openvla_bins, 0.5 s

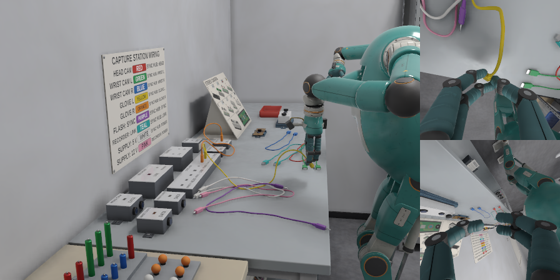R 616 -261 2208, -31 82 -49, 74 -11 -66, 19, tips 0 -18 129, 12 17 131, -12 17 131. L 315 59 1389, 2 93 36, -1 -36 93, 0, tips 0 8 144, 12 -13 147, -12 2 142. Base. Camera 1275, -3 -97 -24

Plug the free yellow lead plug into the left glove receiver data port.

128 128 128 128 128 128 37 128 128 128 128 128 128 128 128 128 82 95 193 134 112 156 0 128 128 128 128 128 128 128 128 128 128 128 128
